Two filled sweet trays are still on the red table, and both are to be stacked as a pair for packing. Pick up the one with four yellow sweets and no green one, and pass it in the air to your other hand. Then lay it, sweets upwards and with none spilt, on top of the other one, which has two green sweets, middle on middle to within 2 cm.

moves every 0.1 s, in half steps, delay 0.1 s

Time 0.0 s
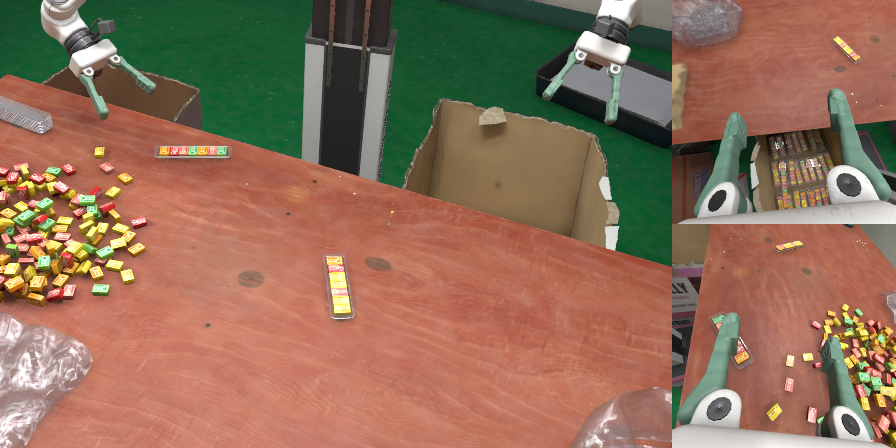C541 R413720584567552447436504423100e412655649 L617691552465567434407481530100e631631643

hold
R500504500 L500504500
R500516500e500516500 L500516500e500516500
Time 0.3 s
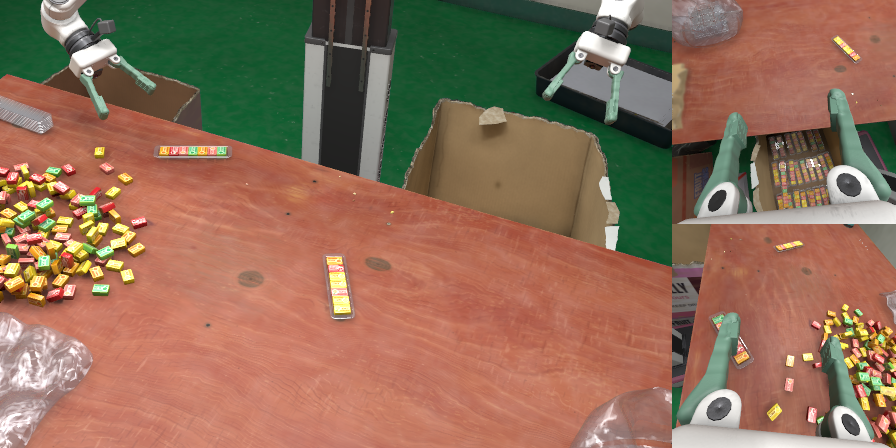C541 R413720585567552447436504423100e412655649 L617691552465567434407481530100e631631643

R500532500e500534502 L500532500e502532500
R500544500e500544498 L500544500e500544500
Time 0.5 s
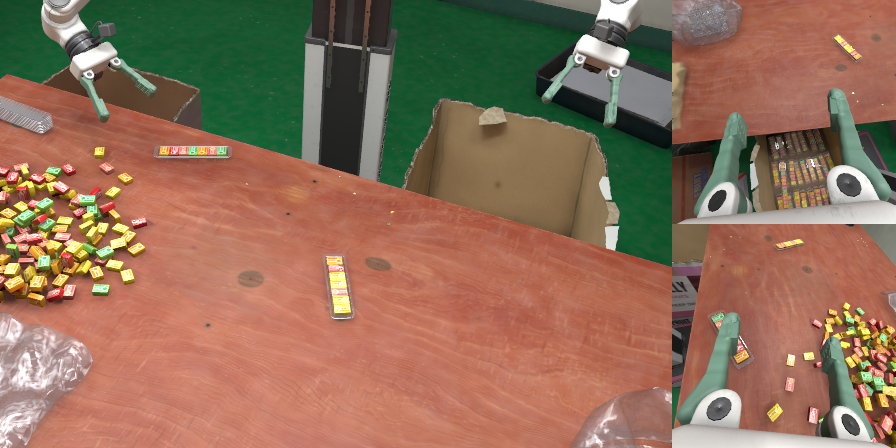C541 R413723585567552447436504423100e412656649 L617694552465567434407481530100e631633643

R500552500e502544488 L500552500e496552500
R500548500e502542492 L500548500e496548500
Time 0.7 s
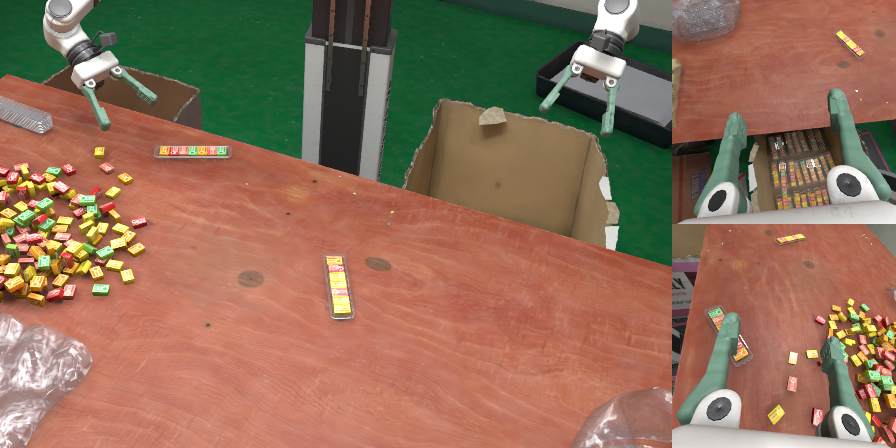C541 R413729585567552447436504423100e412663648 L617700552465567434407481530100e630641643

R500542498e500540496 L500542500e498542500
R500538500e500540500 L500538500e500538500
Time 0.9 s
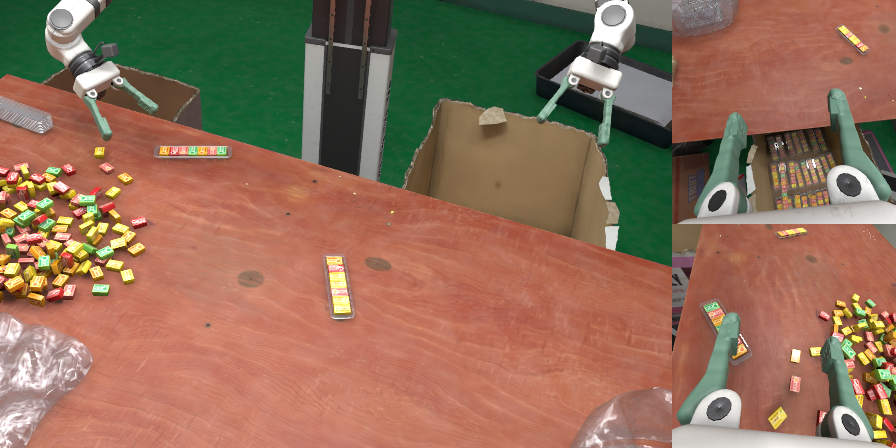C541 R413733585567552447436504423100e412666648 L617704552465567434407481530100e630643643

R500540500e500540500 L500538500e500538500
R498540502e500540502 L500540500e500540500
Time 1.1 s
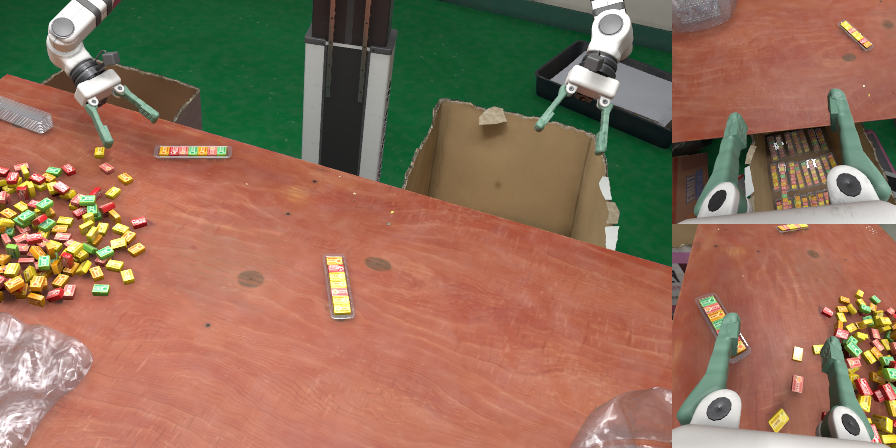C541 R413739585567552447436504423100e412672647 L617710552465567434407481530100e630650643

R500540500e500540502 L500540500e500540500
R500534500e498540508 L500534500e504534500
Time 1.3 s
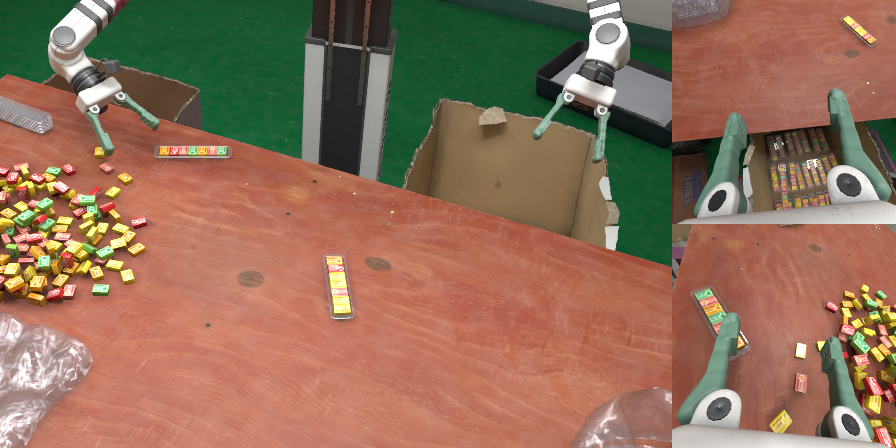C541 R413743585567552447436504423100e412677647 L617714552465567434407481530100e630654643

R500522500e495534516 L500522500e508520500
hold
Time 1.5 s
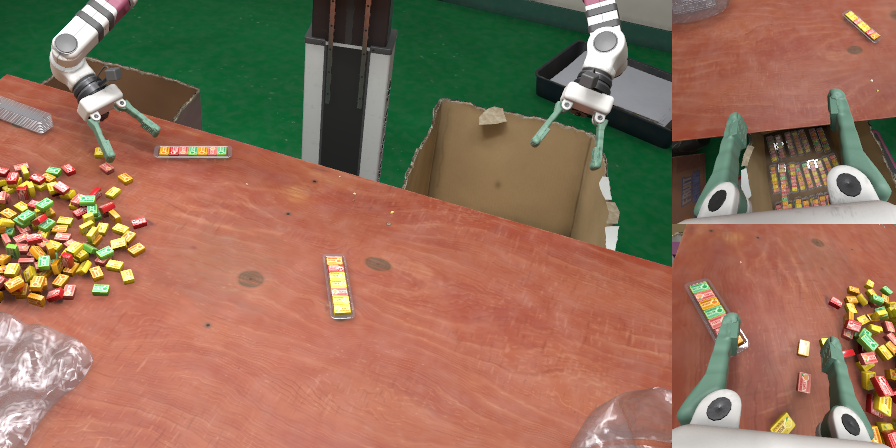C541 R413746584567552447436504423100e412681649 L617717552466567434406481530100e631657643

hold
hold
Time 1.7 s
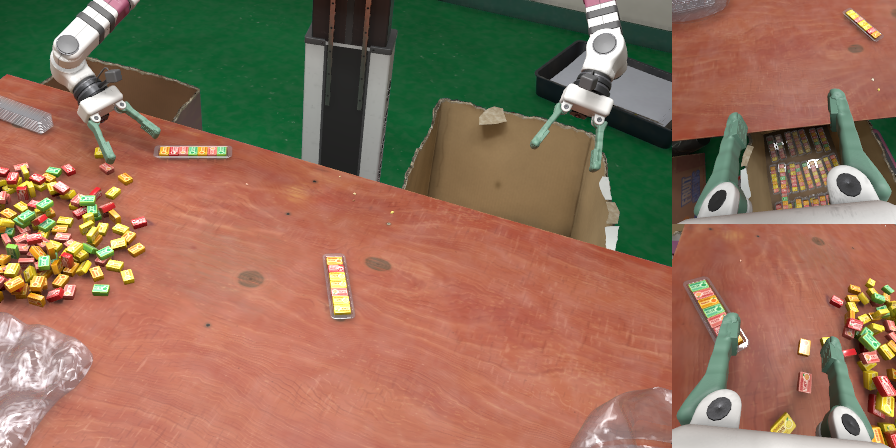C541 R413746585567552447436504423100e412681650 L617717552465567434407481530100e631657643

hold
L484504493498502500500
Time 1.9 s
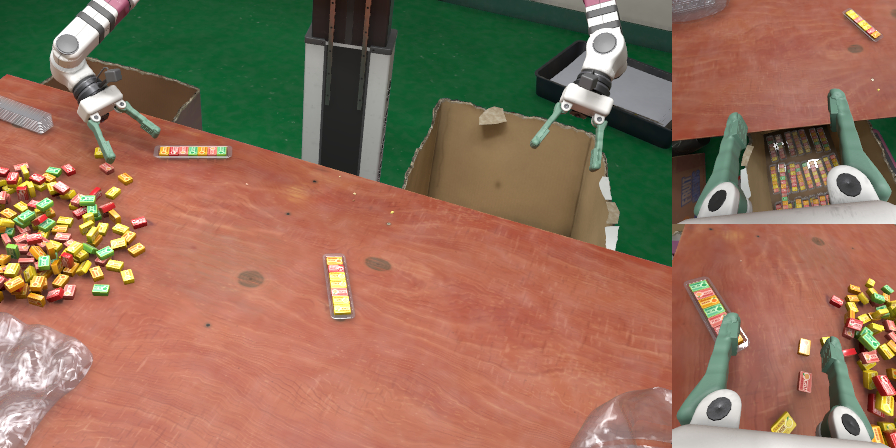C541 R413746585567552447436504423100e412681650 L617717552465567434406481530100e631657643

L462506487498506502500
R500502500 L439510478496508502500
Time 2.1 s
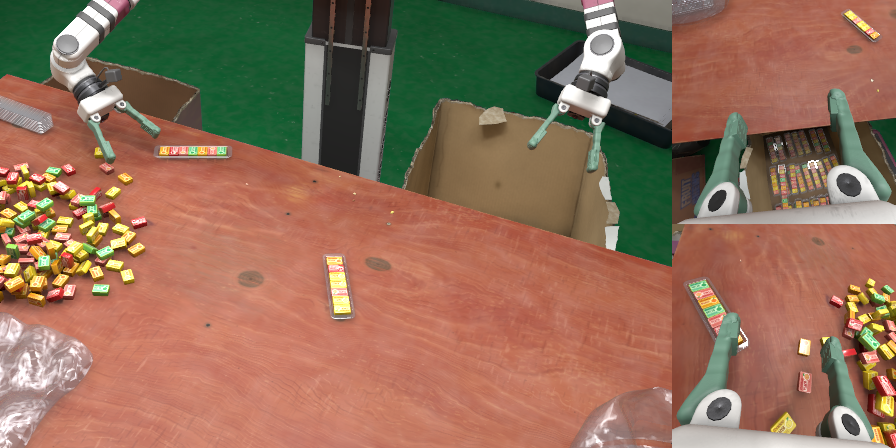C541 R413746585567552447436504423100e412681650 L613718550464566434407481532100e630659642

L419514469494510504500
L407516465494512504500
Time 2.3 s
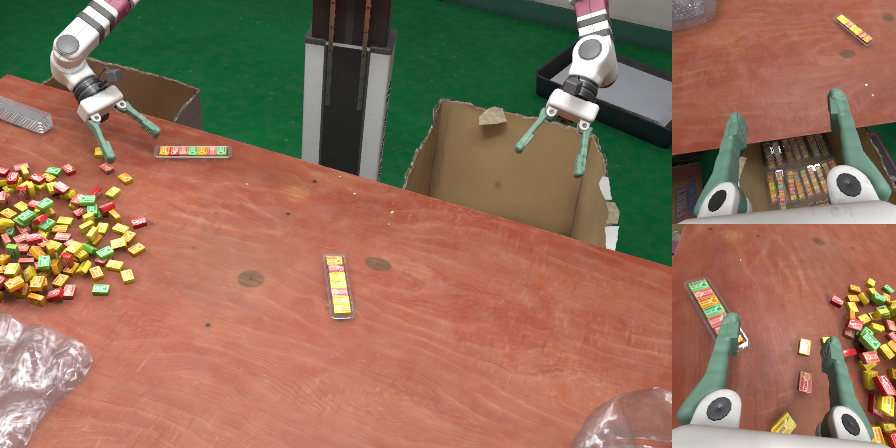C541 R413746585567552447436504423100e412681649 L604719547461564434409481536100e627665640

L405516467494512502500
L409516467494510502500
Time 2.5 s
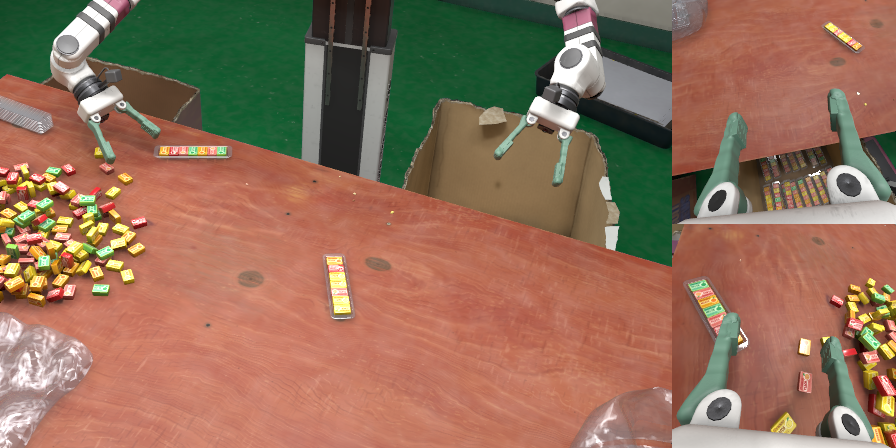C541 R413746585567552447436504423100e412681649 L596721544458563434410481539100e625669638

L409516467496510502500
L409518469498508500500
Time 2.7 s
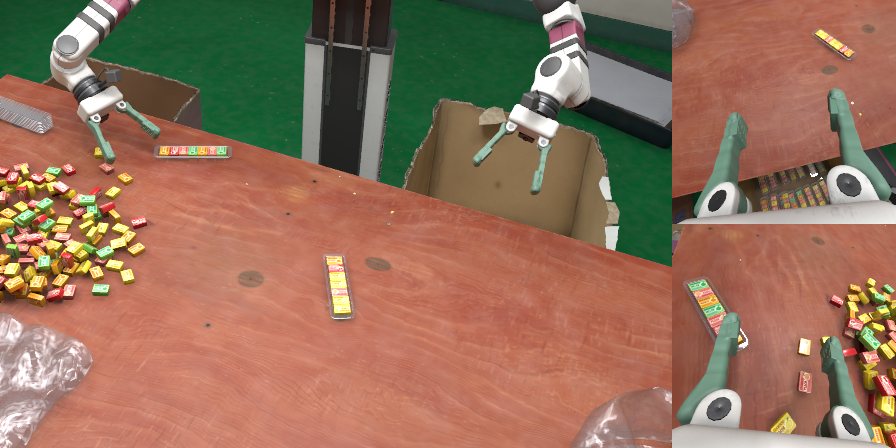C541 R413746585567553447436504423100e412681649 L584723539455561435412482544100e617678633

L409520469498508500497
L409520467498508498500
